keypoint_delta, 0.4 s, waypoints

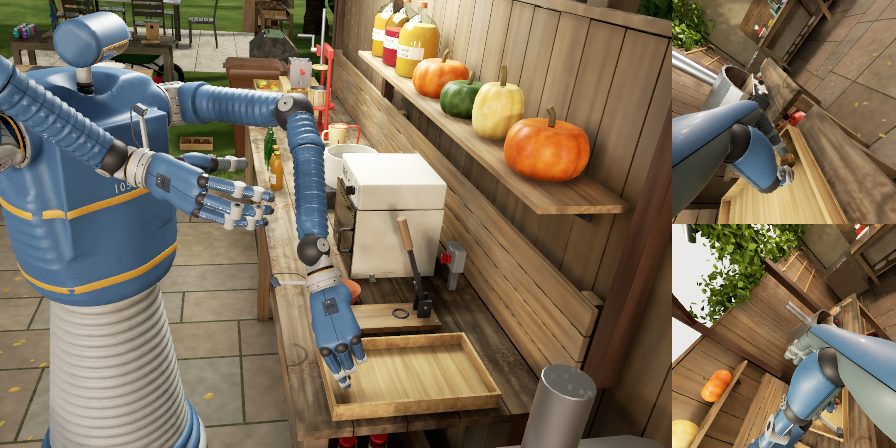R -154 499 1212, 89 15 43, 41 10 -90, 154, tips 26 -17 196, 37 167 199, 7 168 200, -22 168 194. L 88 957 1128, 34 94 3, -17 3 99, 9, tips 25 -50 198, 30 -98 200, 11 -72 102, -19 -68 91. Camera 1018, 3 44 90, 100 -7 0

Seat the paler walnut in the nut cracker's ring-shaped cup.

R499500500500500501500499500 L513456570518492501516494520t504473491i504527491m500500500r500501500
